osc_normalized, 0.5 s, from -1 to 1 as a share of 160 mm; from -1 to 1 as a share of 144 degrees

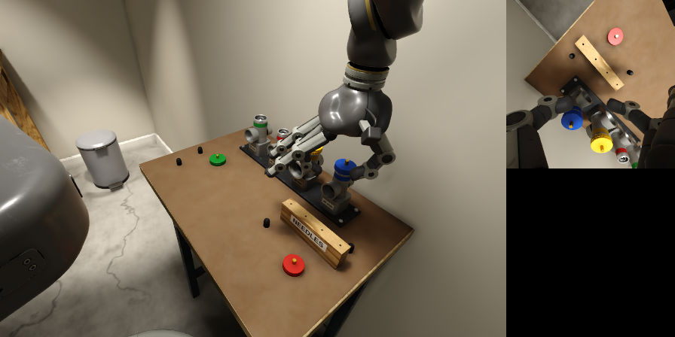R 528 -193 154, 0 1 -100, -47 88 1, 52, tips 0 -39 161, 30 124 157, 0 36 163, -30 124 157. Camera 118 -279 458, 65 45 -61, 58 -81 3

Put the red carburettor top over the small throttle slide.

[-0.654, 0.003, -0.412, 0.001, 0.000, -0.042, 0.30, 0.000, 0.000, 0.000, 0.000, 0.000, 0.000, 0.000, 0.000, 0.000, 0.000, 0.000, 0.000]
